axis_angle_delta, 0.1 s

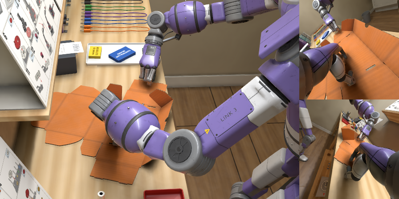R 460 -235 1, 0 19 -98, -2 98 19, 10, tips 18 29 106, 18 65 107, 6 43 74, -10 40 66. L 476 56 -1, 2 2 -100, 0 100 2, 30, tips 16 -16 107, 16 -78 107, 6 -44 74, -10 -40 66. Base. Camera 176 978 909, 18 -76 -62, -97 -26 4

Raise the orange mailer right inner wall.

right position: 0.2 0.4 -0.4; rotation: -0.51 0.74 -0.43 0.1; gripper: 1.0; thumb: 0.0 0.0 0.0; index: 0.0 0.0 0.0; middle: 0.0 0.0 0.0; ring: 0.0 0.0 0.0
left position: -0.2 0.8 -2.1; rotation: 0.94 0.31 0.12 2.1; gripper: 3.5; thumb: 0.0 0.2 -0.1; index: -0.2 -0.6 0.7; middle: 0.0 0.0 -0.1; ring: 0.0 0.0 0.1
base: 0.0 0.0 0.0
